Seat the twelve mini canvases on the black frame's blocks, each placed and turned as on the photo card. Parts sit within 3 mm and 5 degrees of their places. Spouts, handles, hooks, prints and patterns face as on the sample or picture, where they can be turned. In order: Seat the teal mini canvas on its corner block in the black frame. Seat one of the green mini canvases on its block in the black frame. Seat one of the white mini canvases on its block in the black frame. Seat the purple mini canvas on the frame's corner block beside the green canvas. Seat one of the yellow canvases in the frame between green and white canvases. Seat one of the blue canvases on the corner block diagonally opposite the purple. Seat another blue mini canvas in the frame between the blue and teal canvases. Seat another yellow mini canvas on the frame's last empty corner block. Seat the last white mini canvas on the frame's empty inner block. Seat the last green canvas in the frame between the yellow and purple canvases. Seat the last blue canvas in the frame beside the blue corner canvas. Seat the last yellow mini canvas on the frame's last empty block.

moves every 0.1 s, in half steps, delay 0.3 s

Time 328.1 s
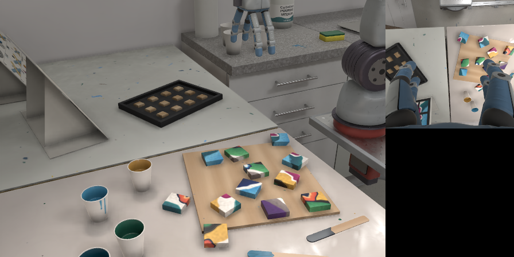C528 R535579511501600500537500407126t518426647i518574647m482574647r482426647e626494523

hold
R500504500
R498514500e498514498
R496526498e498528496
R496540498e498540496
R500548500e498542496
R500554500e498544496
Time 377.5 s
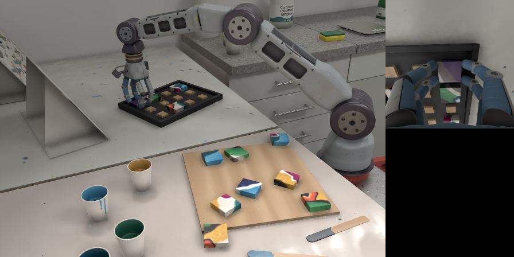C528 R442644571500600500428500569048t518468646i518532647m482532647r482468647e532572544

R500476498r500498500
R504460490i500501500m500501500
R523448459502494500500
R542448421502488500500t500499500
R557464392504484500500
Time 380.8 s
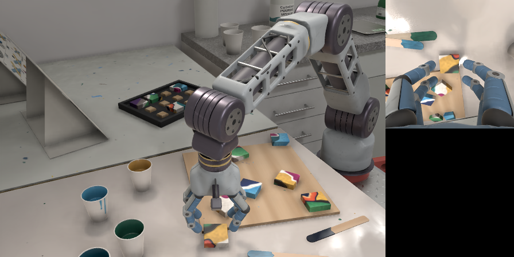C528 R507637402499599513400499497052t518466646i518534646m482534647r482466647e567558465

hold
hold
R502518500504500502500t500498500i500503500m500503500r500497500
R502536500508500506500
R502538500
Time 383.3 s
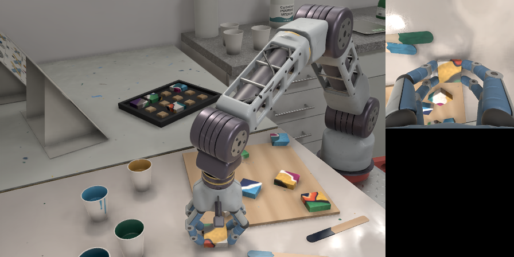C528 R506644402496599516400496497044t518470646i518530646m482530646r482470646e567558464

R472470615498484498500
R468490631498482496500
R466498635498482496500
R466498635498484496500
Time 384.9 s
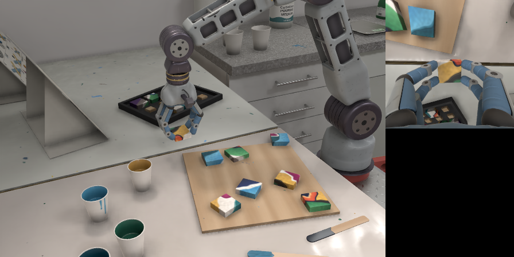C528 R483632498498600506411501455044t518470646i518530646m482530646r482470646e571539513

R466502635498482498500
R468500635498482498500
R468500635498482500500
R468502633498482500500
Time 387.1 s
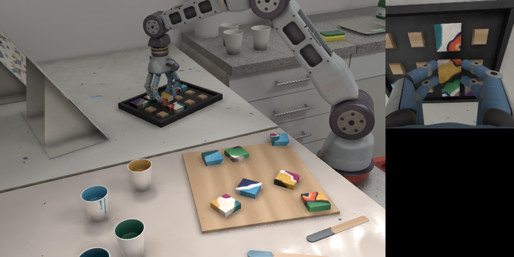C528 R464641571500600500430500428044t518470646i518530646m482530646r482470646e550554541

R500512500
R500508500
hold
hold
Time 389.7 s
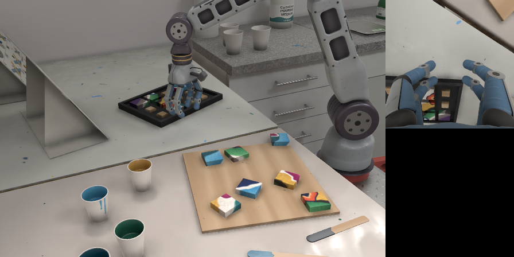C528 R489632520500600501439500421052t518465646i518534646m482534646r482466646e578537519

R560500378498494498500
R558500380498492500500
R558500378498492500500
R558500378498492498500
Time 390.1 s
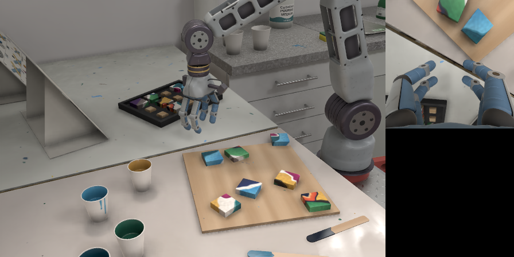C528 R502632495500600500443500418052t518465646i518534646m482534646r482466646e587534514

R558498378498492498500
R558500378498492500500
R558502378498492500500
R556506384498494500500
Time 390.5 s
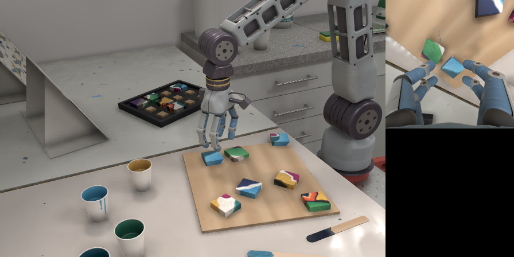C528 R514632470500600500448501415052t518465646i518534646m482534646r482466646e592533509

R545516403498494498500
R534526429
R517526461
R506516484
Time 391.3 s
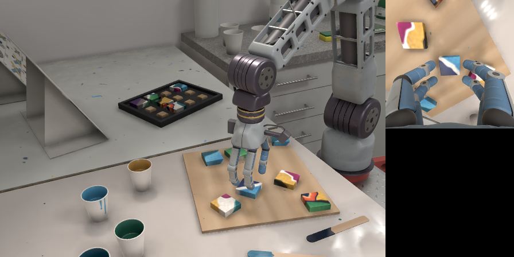C528 R528638441500600500452500412052t518465646i518534646m482534646r482466646e591535499

hold
R500514500500498500500t500498500i500503500m500503500r500498500
R500528500
R500530500500498500500
R500522500
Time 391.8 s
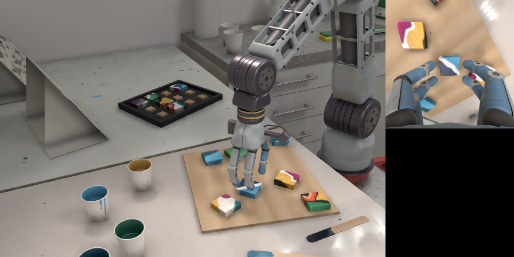C528 R528638441500600500454500411053t518465646i518534646m482534646r482465646e590535499

R500516500
R500510500
R500504500
hold
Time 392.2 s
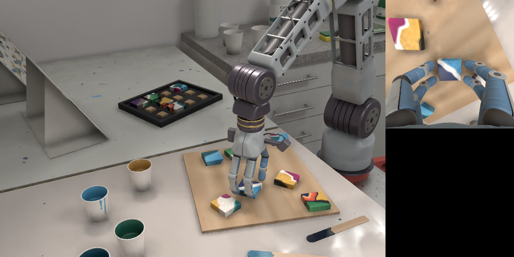C528 R528644441500600500454500411056t518464646i518536646m482536646r482464646e589536498

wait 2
Rt500503500i500497500m500497500r500503500
Rt500505500i500495500m500495500r500505500
hold
Rt500505500i500496500m500496500r500505500
Rt500505500i500496500m500496500r500505500
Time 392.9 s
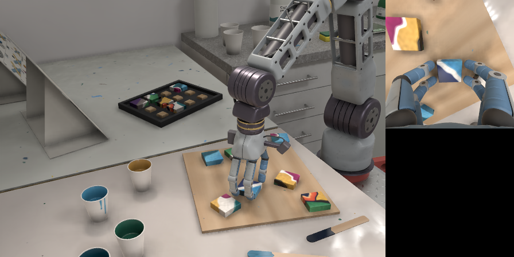C528 R528644441500600500454500411054t518465646i518535646m482535646r482465646e588536497

Rt500500501i500500501m500500501r500501500
Rt500503499i500494499m500494499r500505499
Rt500504499i500492499m500493499r500506499
R500490500
R500472500i500494499
R495454520500508500500i500495499
R488446556500520500500
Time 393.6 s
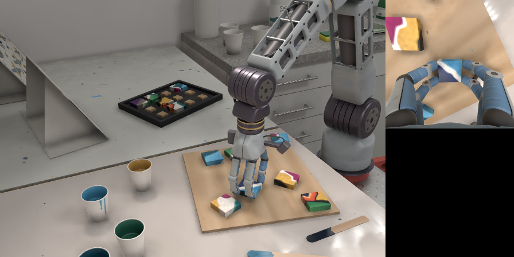C528 R528644441500600500454500411045t518470647i518531646m482531646r482470646e589536498

R481452593500534500500
R476472619500544500500
R474492631500550500500
R474500635502552500500
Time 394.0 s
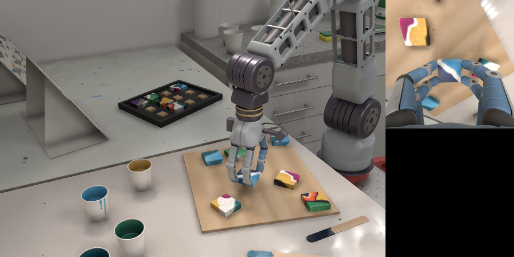C528 R526635449500600500446500416044t518470647i518530646m482530646r482470646e594533505

R472500635502552500500
R472500635502552500500
R472502635502552500500
R472502635502550500500
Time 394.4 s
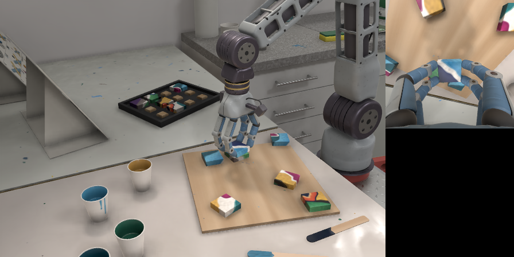C528 R521633476500600499420500440044t518470647i518530646m482530646r482470646e599532514

R472500635502550500500
R472500635502552500500
R472502635502552500500
R472502635502552500500
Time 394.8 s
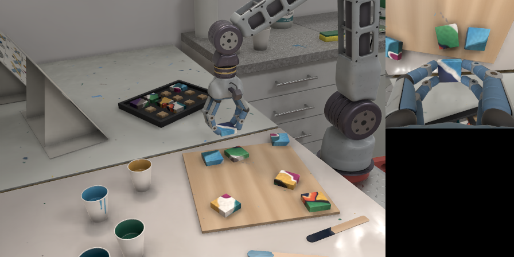C528 R515633503501600499404500472044t518470647i518530646m482530646r482470646e600532518

R472502635502550500500
R472500637504550500500
R472500637504552500500
R472502635502552500500
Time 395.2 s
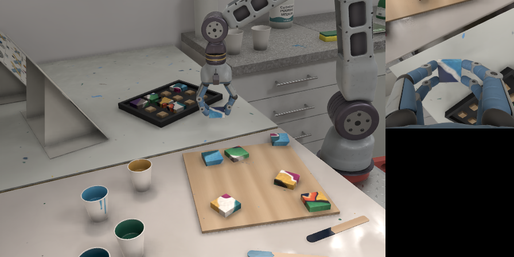C528 R509633531500600499400501509044t518470647i518530646m482530646r482470646e594532522

R472504635502552500500
R472506633502550500500
R476514617502544500500
R481528591502534500500
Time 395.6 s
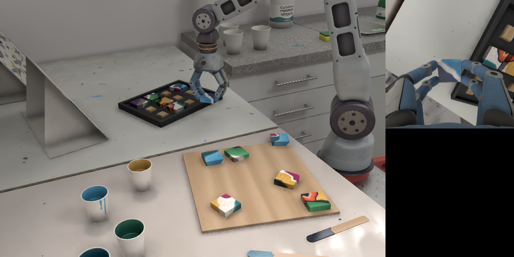C528 R504633559500600499411501545044t518470647i518530646m482530646r482470646e585535530

R486530560502522500500
R493524528
R498514508
R500506500
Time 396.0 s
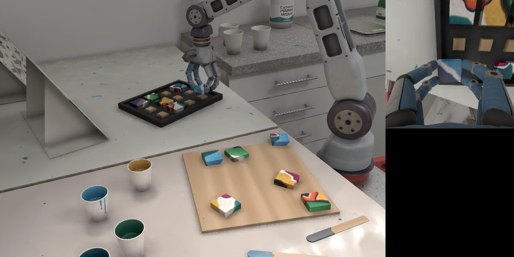C528 R499636581501600499427501568044t518470647i518530646m482530646r482470646e576540540

hold
hold
hold
hold
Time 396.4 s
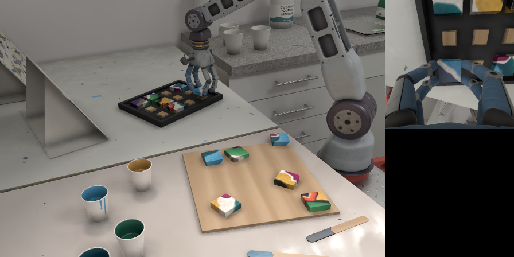C528 R499639583500600500429501570044t518470647i518530646m482530646r482470646e575540540

R500510500
R500520502
R500524502
R500520502
R500514500
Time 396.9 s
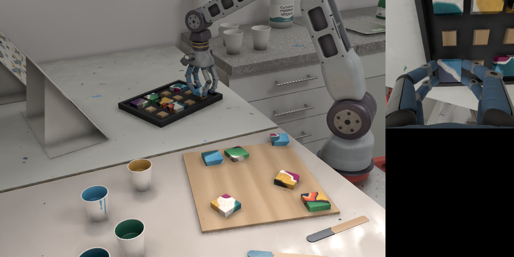C528 R499641583500600500428500570044t518470647i518530646m482530646r482470646e574540541

R500512500
hold
hold
hold
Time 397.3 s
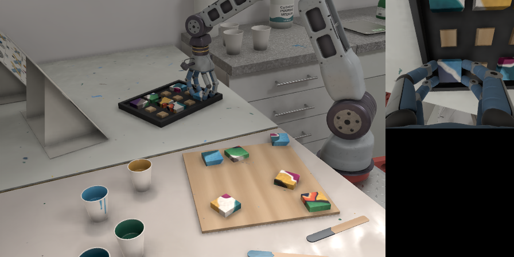C528 R499644583500600500428500570044t518470646i518530646m482530646r482470646e573541542

Rt500502499i500496499m500496499r500504499
R500500500t500501500i500499500m500499500r500501500
Rt500499500i500501500m500501500r500499500
hold
Rt500499500i500501500m500501500r500499500
Rt500499500i500501500m500501500r500499500
R500498498t500497500i500503500m500503500r500497500
R500492498
R502478498i500501500m500501500
R506462494500498502500
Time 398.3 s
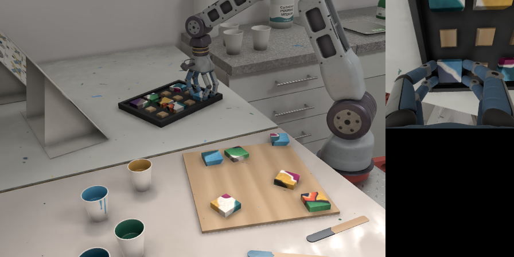C528 R499644583500600500428500570049t518468646i518533646m482533646r482468646e573541542

R523450467500490502500
R544450433500482500500
R561464406500476500500
R569484394500474500500
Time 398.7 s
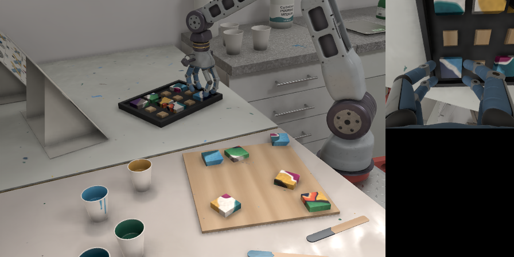C528 R501637581500600500427500568052t518466646i518534646m482534646r482466646e578539539

R573496388500472498500
R575500388500472498500i500501500
R575500388498472500500
R575500388498472500500
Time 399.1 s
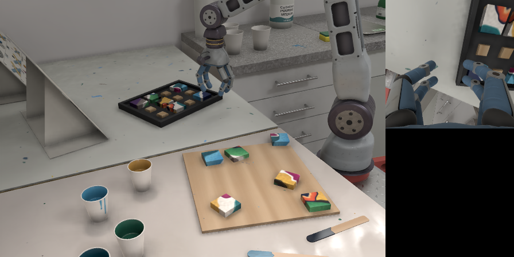C528 R515633560500600501415499553052t518466646i518534646m482534646r482466646e595533526

R575500388498472498500
R575500388498472498500
R576500386498472500500
R574500386498470500500
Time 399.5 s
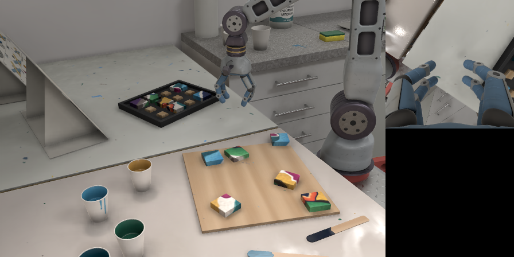C528 R530633537499600501406499535053t518466646i518535646m482534646r482466646e615531518

R573502388498472498500
R569506392498474498500
R559516412498478498500
R542524435498484498500
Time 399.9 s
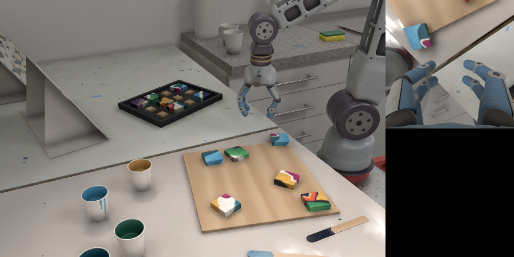C528 R546633514499600501401499515053t518466646i518535646m482534646r482466646e633533521

R521524463498492500500
R508516484
R502508496
hold
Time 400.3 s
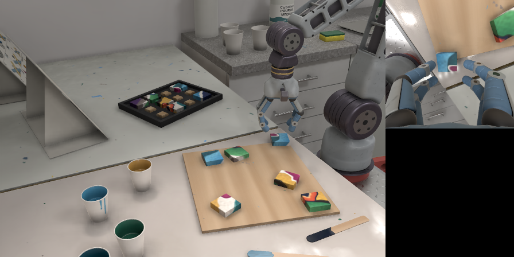C528 R555637500500600501400499503053t518466646i518535646m482534646r482466646e637534527

hold
hold
hold
R500514500t500497500i500502500m500503500r500497500
R500526500500500498500
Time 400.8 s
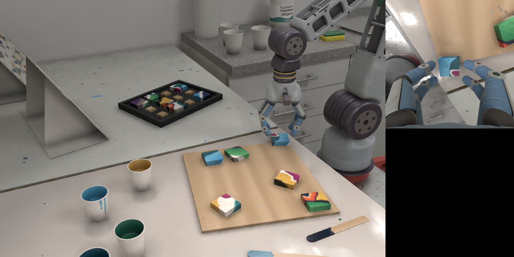C528 R556638499499600500400499503053t518466646i518535646m482534646r482466646e636534527

R500528500t500498500
R500520500
R500514500
R500510500
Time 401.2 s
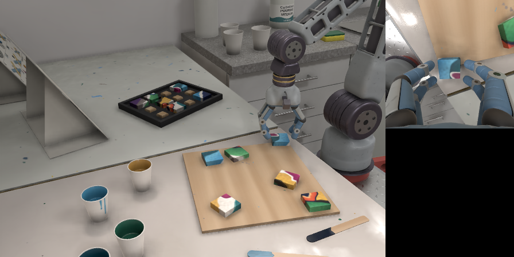C528 R556642499500600500400500503057t518463646i518536646m482536646r482464646e634533526

hold
hold
hold
Rt500503500i500497500m500497500r500503500
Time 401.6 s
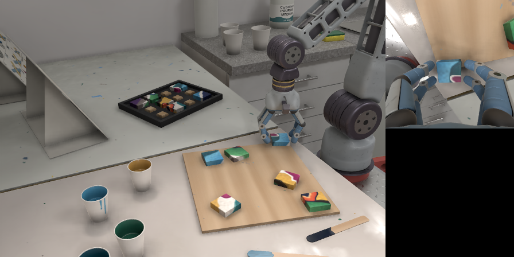C528 R556644499500600500400500503057t518463646i518536646m482537646r482463646e632533526

Rt500505500i500495500m500495500r500505500
Rt500505500
Rt500505500i500495500m500495500r500505500
Rt500505500i500496500m500495500r500505500
Rt500499500i500500501m500495500r500505500
Rt500502499i500496499r500504499
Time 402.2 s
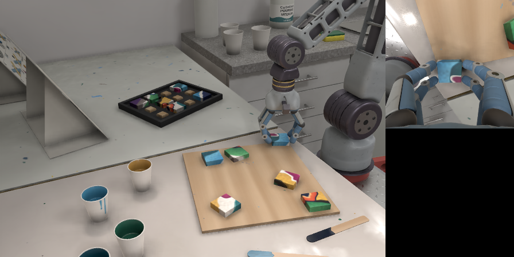C528 R556644499500600500400500503047t518469647i518532646m482532646r482468646e632533526

Rt500505499i500492499m500493499r500506499
R500490500i500493498
R498474502i500494499r500506499
R485456520500494500500
R464444551500486500500
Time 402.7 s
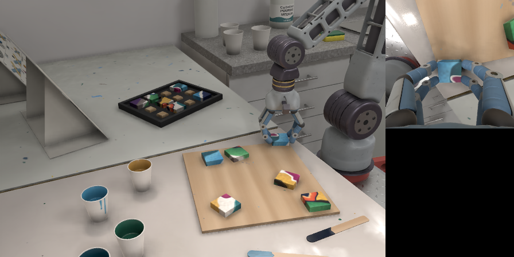C528 R556643499500600500400500503044t518470646i518530646m482530647r482470647e633533526

R444452580500478500500
R429474600500474500500
R421492612502474500500
R418498616502472500500
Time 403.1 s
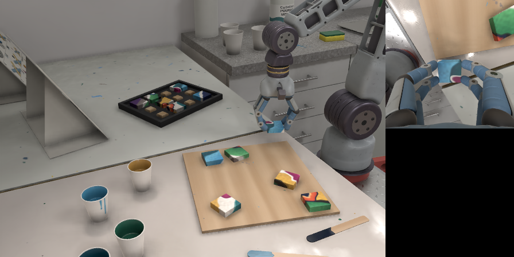C528 R549634508500600499400500494044t518470646i518530646m482530647r482470647e635533522

R418502614502472500500
R418502614502472500500
R418502614504472502500
R420502614504472502500
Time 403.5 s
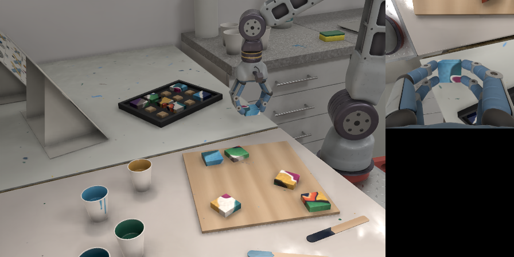C528 R533632531501600499403500475044t518470646i518530646m482530647r482470647e618531518

R420502614502472500500
R418502614502472500500
R418504614502472500500
R419502612502472502500
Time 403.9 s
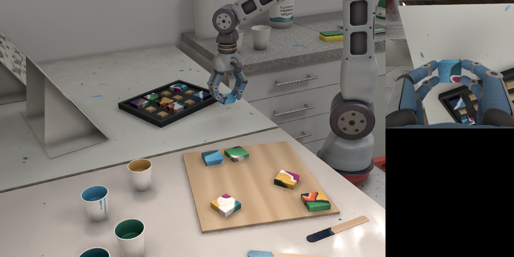C528 R516632554501600499410500457044t518470646i518530646m482530647r482470647e597532525

R419504612502472502500
R421506610502472502500
R429516598502476500500
R446526576502482500500
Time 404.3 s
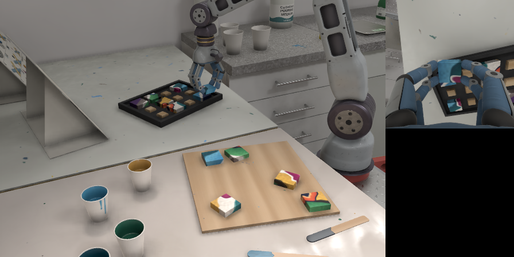C528 R499632577500600499420500440044t518470646i518530646m482530647r482470647e578538537

R465530547502490500500
R483524522
R496514506500498502500
hold
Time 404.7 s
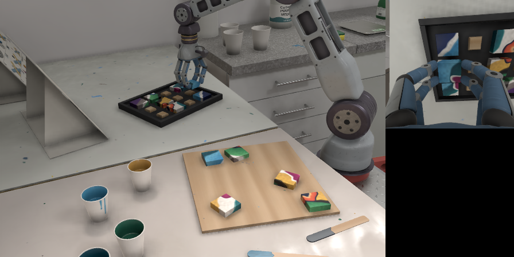C528 R488637594501600500429500429044t518470646i518530646m482530647r482470647e565547548

hold
hold
hold
hold
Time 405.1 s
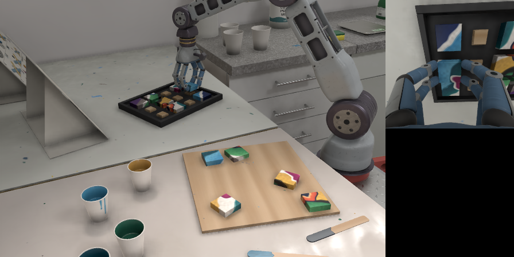C528 R487639595500600500430500429044t518470646i518530646m482530647r482470647e564547549

R500510500
R500520500
R498524500
R498518500
R500514498
R500512500
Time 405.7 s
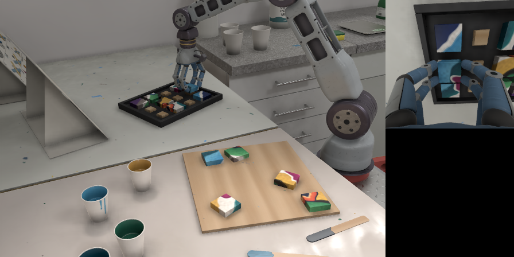C528 R487641595500600500430500429044t518470646i518530646m482530647r482470647e563548549

R500508500
hold
hold
hold
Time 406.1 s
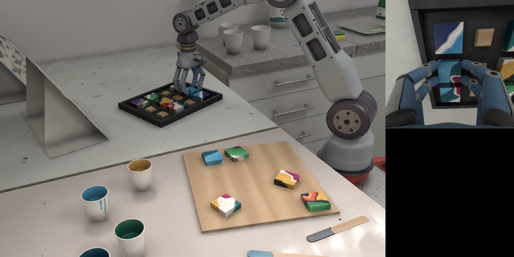C528 R487644595500600500430500429044t518470646i518530646m482530647r482470646e563548549

Rt500502500i500498500m500497500r500503500
R500500500t500499500i500499500m500499500r500501500
Ri500501500m500501500r500499500
R500500500t500499500
Ri500501500m500501500r500499500
Rt500499500i500501500m500501500r500499500
R500498500t500497500i500503500m500503500r500497500
R500492500
R500476498i500502500
R504460490502502500500
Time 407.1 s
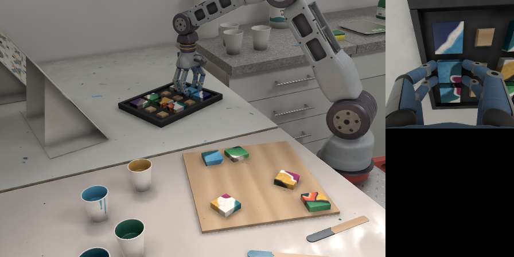C528 R487644594500600500430500429049t518467647i518532646m482532647r482467647e563548549

R519450455500506500500
R537450417500510500500
R549466387500512500500
R556486376500512500500
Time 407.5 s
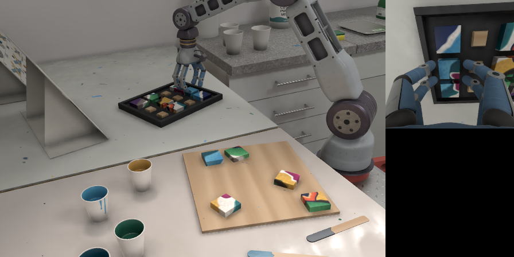C528 R489637591500600500429500430053t518465647i518534646m482534647r482466647e567545546

R558498370498512500500
R560500370498514498500
R560500370498514498500
R558500372498514500500
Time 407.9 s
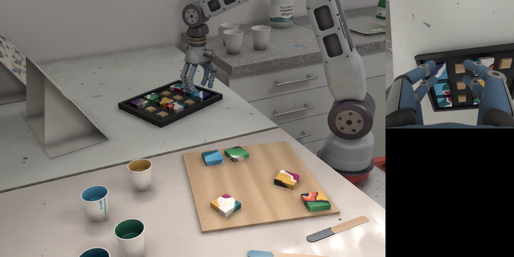C528 R500633566499600500423500436053t518465647i518534646m482534647r482466647e582536532

R558498372498514500500
R558500370498514500500
R558500370498512500500
R558500370498512500500
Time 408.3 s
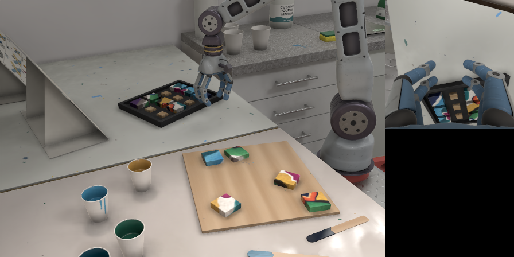C528 R512633539500600500417500445053t518465647i518534646m482534647r482466647e597532522

R558500370498514498500
R558500368498514498500
R558500368498514498500
R558498370498514500500
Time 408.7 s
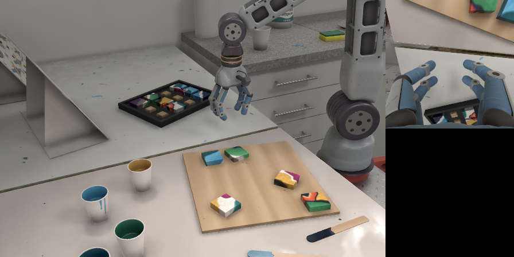C528 R525633513500600501412500453053t518465647i518534646m482534647r482466647e611531519

R556500370498514500500
R556498368496512500500
R558500368496512498500
R558498368498514498500
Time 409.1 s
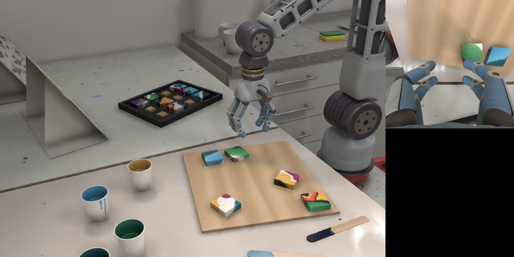C528 R537633486499600501407500462053t518465647i518534646m482534647r482466647e616531520

R556500366498514498500
R556500366498514500500
R558502368498514500500
R556504372498512498500
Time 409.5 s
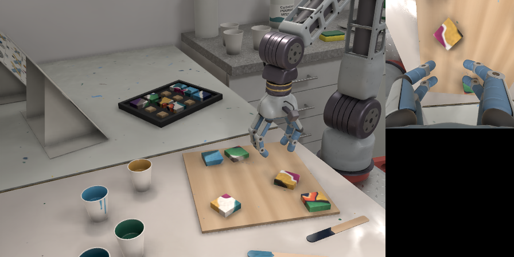C528 R549633459500600501404500471053t518465647i518534646m482534647r482466647e611531518

R547516389496510498500
R535526415496508498500
R520526451
R507520478498502500500
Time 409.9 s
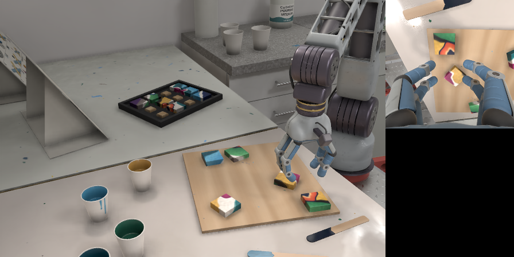C528 R561634434500600501402500480053t518465647i518534646m482534647r482466647e605532507

R500510494
R498504498500500500500
hold
hold
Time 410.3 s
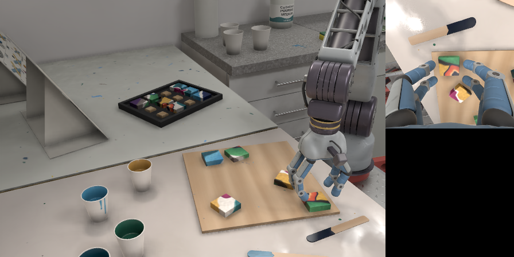C528 R563638428500600500402500482053t518465647i518534646m482534647r482466647e603533502

hold
R502512500t500498500i500503500m500503500r500498500
R502524502
R502528500500502500500m500502500
R500522500
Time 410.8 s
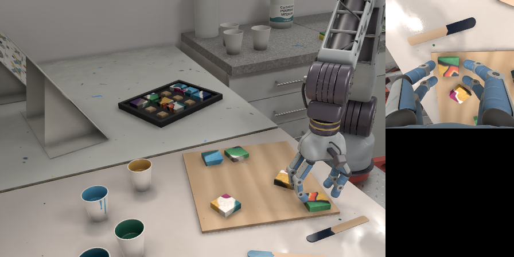C528 R563639428500600500402500482054t518465647i518535646m482535647r482465647e603533502

R500516500
R500510500
R500504500
hold
